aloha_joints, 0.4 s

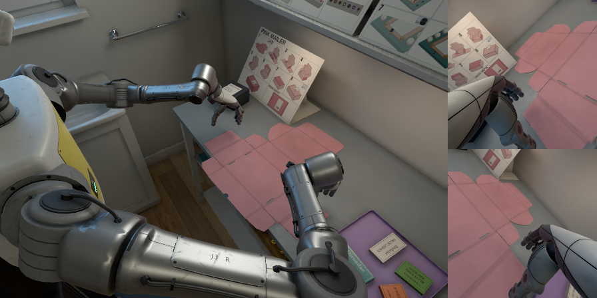R joints 61 55 -79 99 55 -51 48, 683 -226 872, -18 -6 -98, 93 33 -19, 90, tips 10 -2 134, 25 105 135, 6 105 135, -11 105 131. L joints 33 43 -38 107 39 -82 39, 640 246 884, -19 4 -98, -97 17 19, 91, tips 10 3 134, 25 -104 135, 6 -104 135, -11 -105 131. Torso joints 772. Base. Camera 212 -545 1637, 32 63 -71, 86 -51 -7
[0.581, 0.747, -0.659, 1.864, 0.673, -1.428, 0.681, 0.87, 0.010, 0.003, 0.134, 0.025, -0.104, 0.135, 0.006, -0.104, 0.135, -0.011, -0.105, 0.131, 1.058, 0.964, -1.379, 1.721, 0.962, -0.898, 0.839, 0.87, 0.010, -0.002, 0.134, 0.025, 0.105, 0.135, 0.006, 0.105, 0.135, -0.011, 0.105, 0.131, 0.772, 0.000, 0.000, 0.000]

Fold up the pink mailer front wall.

[0.599, 0.708, -0.682, 1.811, 0.653, -1.399, 0.670, 0.88, 0.010, 0.002, 0.134, 0.025, -0.105, 0.135, 0.006, -0.105, 0.135, -0.011, -0.105, 0.131, 1.058, 0.964, -1.378, 1.723, 0.960, -0.899, 0.842, 0.87, 0.010, -0.002, 0.134, 0.025, 0.105, 0.136, 0.006, 0.104, 0.135, -0.011, 0.105, 0.131, 0.772, 0.000, 0.000, 0.000]
